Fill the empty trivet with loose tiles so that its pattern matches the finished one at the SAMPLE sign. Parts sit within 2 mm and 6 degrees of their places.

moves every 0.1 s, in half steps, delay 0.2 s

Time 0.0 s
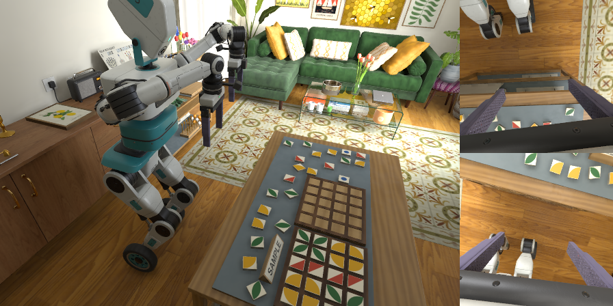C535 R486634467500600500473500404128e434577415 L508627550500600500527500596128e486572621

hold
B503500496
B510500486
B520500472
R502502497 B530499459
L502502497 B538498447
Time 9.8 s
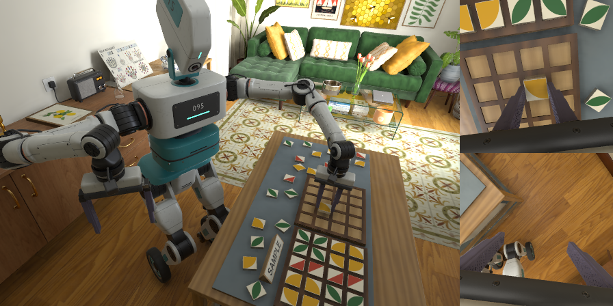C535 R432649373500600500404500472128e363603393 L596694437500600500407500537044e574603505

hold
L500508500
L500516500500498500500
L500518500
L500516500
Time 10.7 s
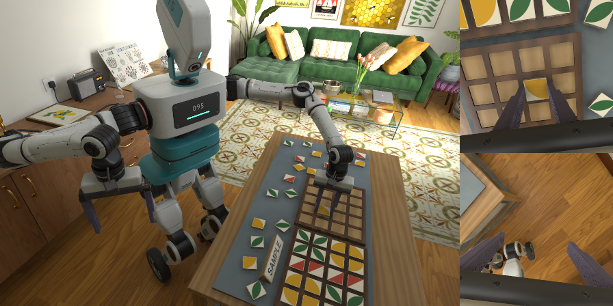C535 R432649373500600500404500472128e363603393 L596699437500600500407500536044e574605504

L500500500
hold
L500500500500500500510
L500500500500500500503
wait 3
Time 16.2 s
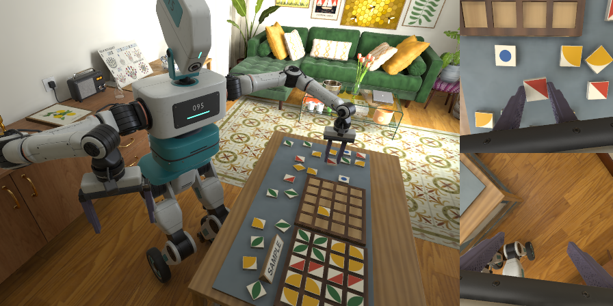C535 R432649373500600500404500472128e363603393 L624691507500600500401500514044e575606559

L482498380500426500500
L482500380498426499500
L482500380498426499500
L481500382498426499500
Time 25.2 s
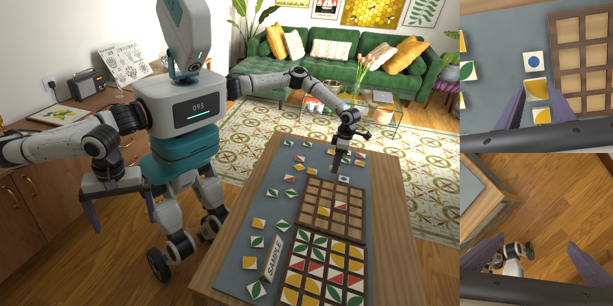C535 R432649373500600500404500472128e363603393 L624691489500600500464500407044e579604542

L508510445
L504508472
L503506490
hold
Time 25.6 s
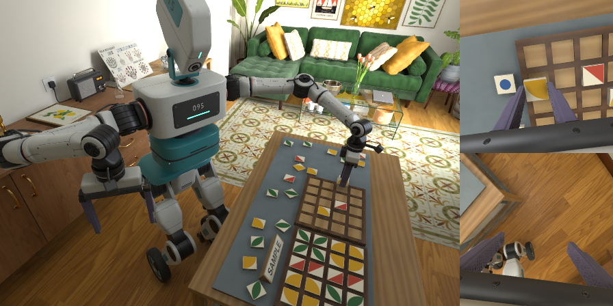C535 R432649372500600500404500472128e363603393 L626693473500600500463500407044e579607529

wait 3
L500500500
hold
hold
L500508500
L500516500
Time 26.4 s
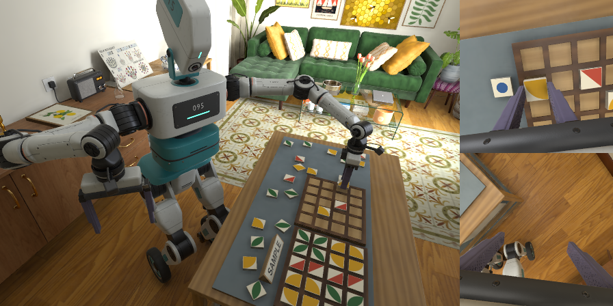C535 R432649373500600500404500472128e363603393 L626694472500600500463500407044e579607528

L500520500
L500518500
L500514500
L500510500
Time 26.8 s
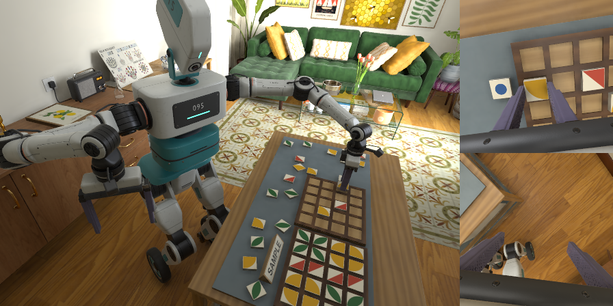C535 R432649373500600500404500472128e363603393 L626697473500600500463500407044e579609528

hold
hold
L500500500
hold
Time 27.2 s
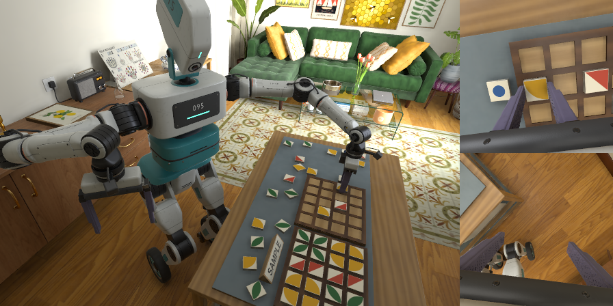C535 R432649373500600500404500472128e363603393 L626699472500600500463500407044e579609527

L500500500500498500510
L500500500500500500503
hold
hold
hold
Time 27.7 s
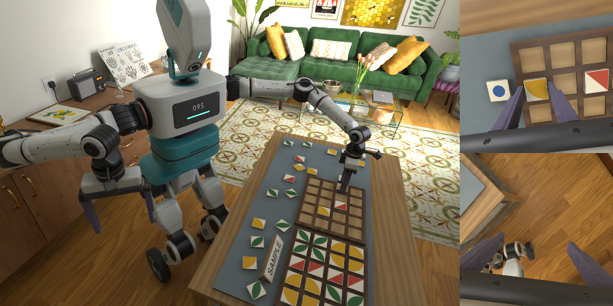C535 R432649373500600500404500472128e363603393 L626699472500600500463500407050e579609527

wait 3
L500492500
L500484500
L498478499
L493476501500500500508
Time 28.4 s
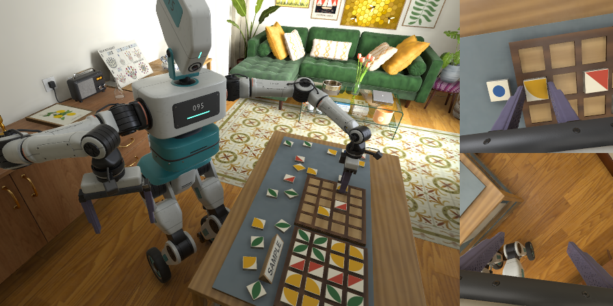C535 R432649373500600500404500472128e363603393 L626698472500600500463500407047e579609528

L475482509
L448490519e500478548
L420496529e497476567
L396498534501502503500
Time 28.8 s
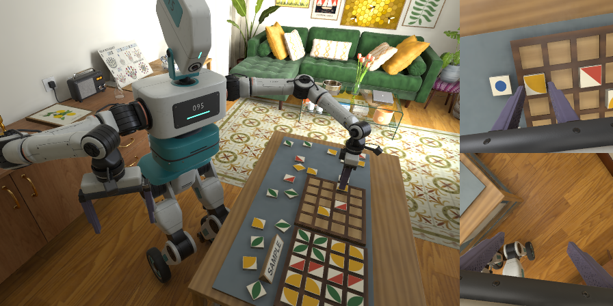C535 R432649373500600500404500472128e363603393 L622694474501600500463500407047e579605534

L384500539501504503500
L384502540
L382506539501504503500
L385508537
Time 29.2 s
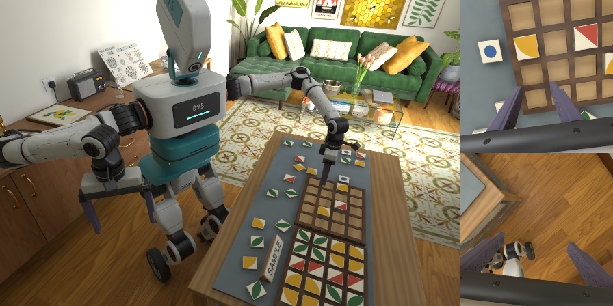C535 R432649373500600500404500472128e363603393 L597694482501600500461500408055e577603551

L402508532502502501500
L423510528
L451508518501502503500
L474504510
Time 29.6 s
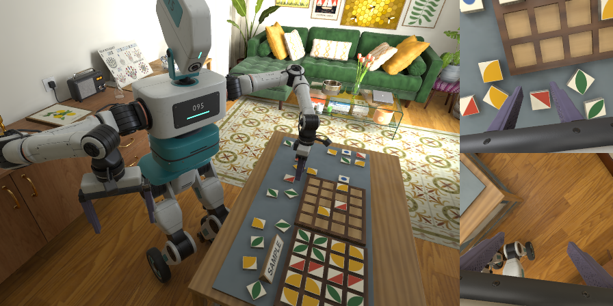C535 R432649373500600500404500472128e363603393 L575695489501600500459500409055e574605561

L489502503
hold
hold
hold
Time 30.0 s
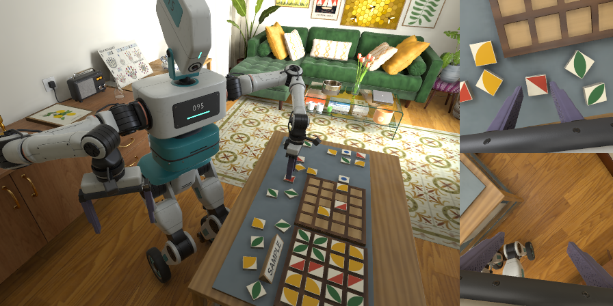C535 R432649373500600500404500472128e363603393 L572696490500600500459500409055e574606562

L500514500
L500526500
L500528500
L500524500500498500486
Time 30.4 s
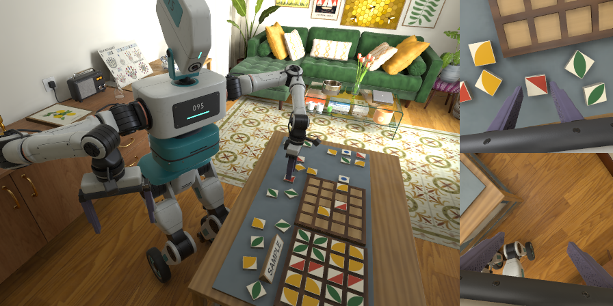C535 R432649373500600500404500472128e363603393 L572698490500600500459500409055e574606561

L502514501
L500506500
L501502498
hold
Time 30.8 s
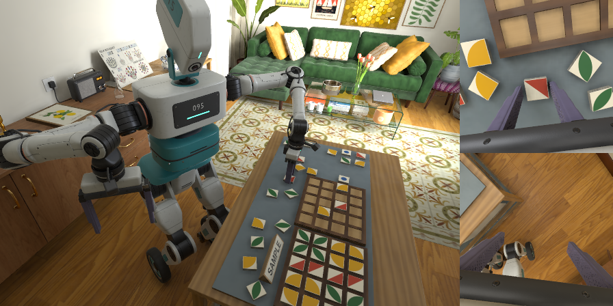C535 R432649373500600500404500472128e363603393 L572702490500600500459500409053e575607560

hold
L500500500498500499496
hold
hold
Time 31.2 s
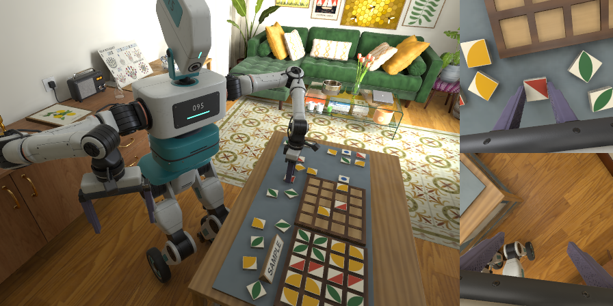C535 R432649373500600500404500472128e363603393 L572702490500600500459500409044e574607560

L500492500
L500480500
L501466498
L502458497
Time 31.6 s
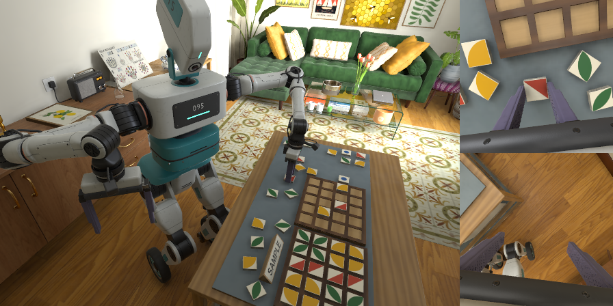C535 R432649373500600500404500472128e363603393 L572699490500600499460499409044e574607561

L510464478
L519476458502500501500
L529490436502498501500
L537496418
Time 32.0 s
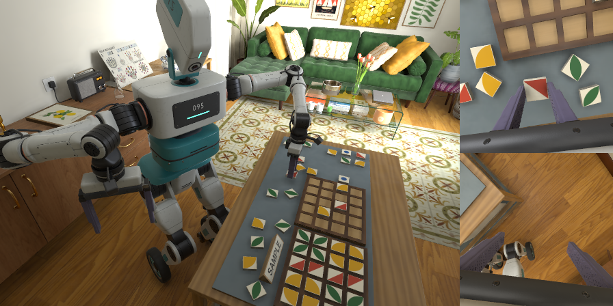C535 R432649373500600500404500472128e363603393 L575692484500600500460500408044e575605558

L542500409498498499500
L544500410498496499500
L539502419e505494418
L532504431499498497500
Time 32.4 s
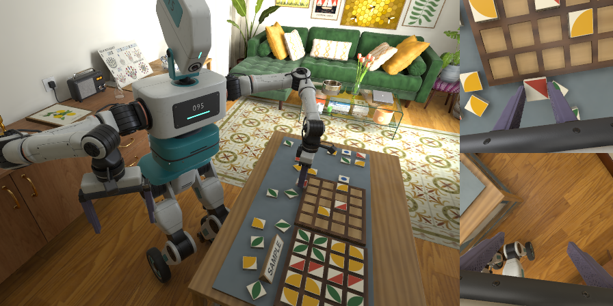C535 R432649373500600500404500472128e363603393 L584693465499600500462500408044e579603538

L523504455
L512506479498498499500
L506504494
L501502498
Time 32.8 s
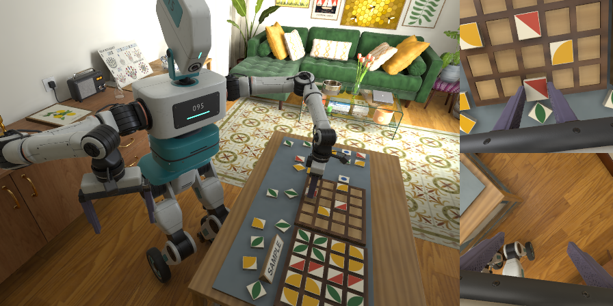C535 R432649373500600500404500472128e363603393 L588694456500600500463500407044e579603527

hold
L500500500
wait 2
L500508500
L500516500
L500520500
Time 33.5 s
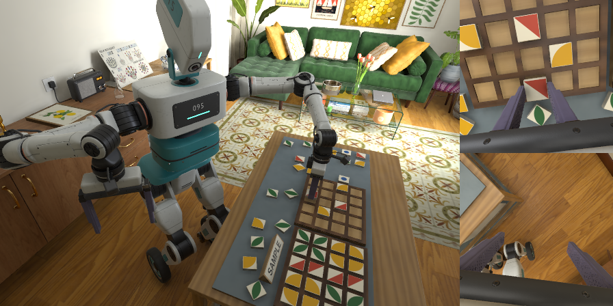C535 R432649373500600500404500472128e363603393 L588694456500600500463500407044e579604527

L500518500
L500514500
L500510500
L500506500
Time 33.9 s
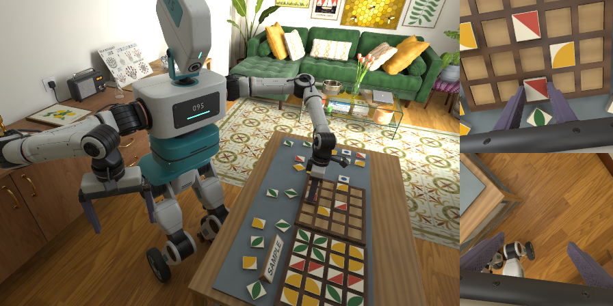C535 R432649373500600500404500472128e363603393 L588698456500600500463500407044e579605526

hold
hold
L500500500500500500510
L500500500500500500503
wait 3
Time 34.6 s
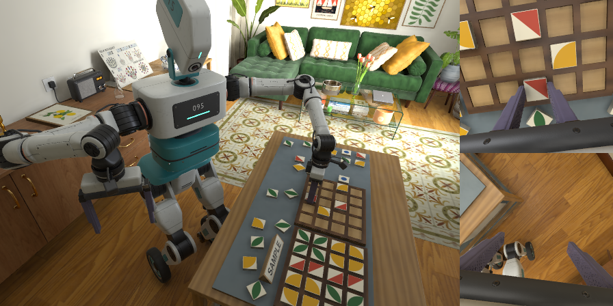C535 R432649373500600500404500472128e363603393 L588699456500600500463500407044e579606526

hold
hold
L500492500
L500484500
L500476500
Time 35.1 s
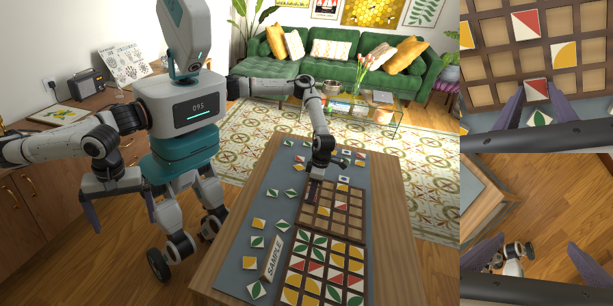C535 R432649373500600500404500472128e363603393 L588698456500600500463500407047e579605526

L495474497500500500508
L477480487
L455490475
L431496459500498500500
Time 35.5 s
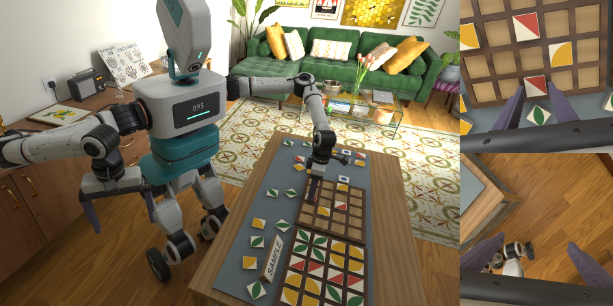C535 R432649373500600500404500472128e363603393 L586694455500600500463500407055e579603527

L412498448500496500500e490488444
L403500444500496500500e485486432
L402500441500496500500
L400502442
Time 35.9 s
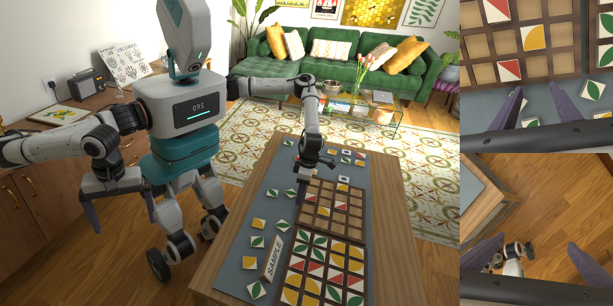C535 R432649373500600500404500472128e363603393 L565693443501600500465500406055e577601515

L400502442501496503500
L401504443499496502500
L405508445500496500500
L417510451
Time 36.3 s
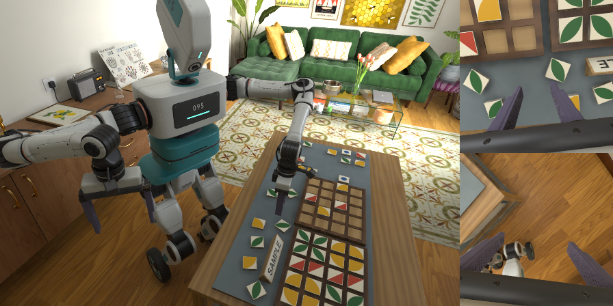C535 R432649373500600500404500472128e363603393 L544694430500600500468500405055e571602498

L433510460499498502500
L458508477
L479504488
hold
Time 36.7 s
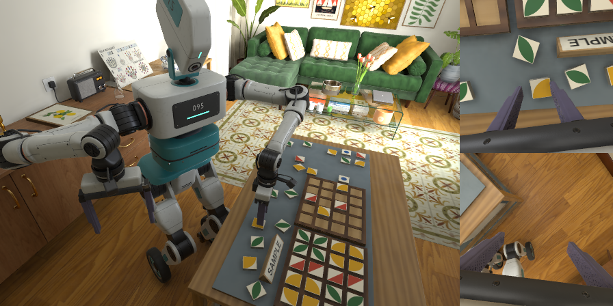C535 R432649373500600500404500472128e363603393 L531696423500600500470500405055e564604486

hold
hold
L500512500
L500526500
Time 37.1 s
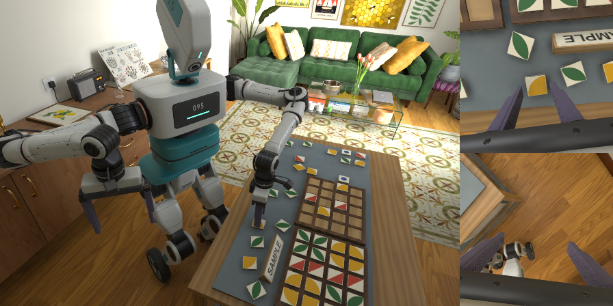C535 R432649373500600500404500472128e363603393 L531696423500600500469500405055e563604486

L500530500
L500524500500500500486
L500514500
L500508500
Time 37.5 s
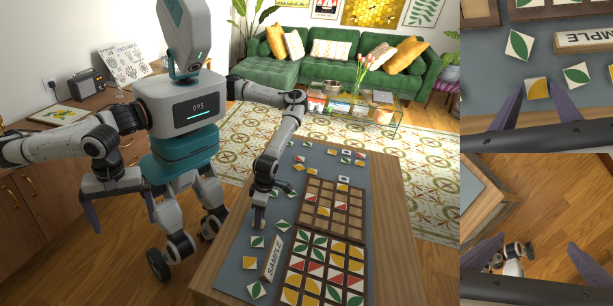C535 R432649373500600500404500472128e363603393 L531701423500600500469500405055e563607485

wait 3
L500502500500500500496
hold
hold
L500492500
L500480500e499478502
